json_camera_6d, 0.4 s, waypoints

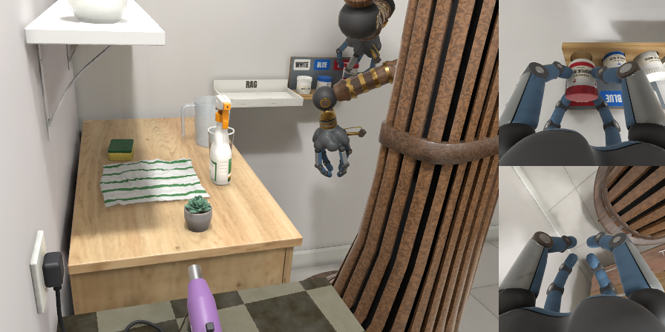R 309 13 1615, 21 84 50, -85 41 -32, 33, tips 0 -27 179, 26 0 179, 0 26 179, -26 0 179. L 401 -383 1764, -21 58 79, -52 62 -59, 55, tips 0 36 178, 36 0 178, 0 -38 178, -38 1 178. Base. Camera 1319, 6 -92 -39
{"right": {"position": [0.309, 0.013, 1.615], "rotation": [0.478, 0.356, -0.803, -0.852, 0.411, -0.325], "gripper": 0.033, "thumb": [0.000, -0.027, 0.179], "index": [0.026, 0.000, 0.179], "middle": [0.000, 0.026, 0.179], "ring": [-0.026, 0.000, 0.179]}, "left": {"position": [0.401, -0.383, 1.764], "rotation": [0.830, 0.532, -0.169, -0.518, 0.620, -0.589], "gripper": 0.055, "thumb": [0.000, 0.036, 0.178], "index": [0.036, 0.000, 0.178], "middle": [0.000, -0.038, 0.178], "ring": [-0.038, 0.001, 0.178]}, "base": [0.000, 0.000, 0.000]}

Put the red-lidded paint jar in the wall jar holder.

{"right": {"position": [0.309, 0.013, 1.615], "rotation": [0.478, 0.356, -0.803, -0.852, 0.412, -0.324], "gripper": 0.033, "thumb": [0.000, -0.027, 0.178], "index": [0.026, 0.000, 0.179], "middle": [0.000, 0.027, 0.179], "ring": [-0.027, 0.000, 0.179]}, "left": {"position": [0.391, -0.366, 1.805], "rotation": [0.826, 0.537, -0.171, -0.524, 0.620, -0.583], "gripper": 0.040, "thumb": [0.000, 0.022, 0.172], "index": [0.015, 0.001, 0.168], "middle": [-0.002, -0.021, 0.171], "ring": [-0.018, 0.000, 0.169]}, "base": [0.000, 0.000, 0.000]}
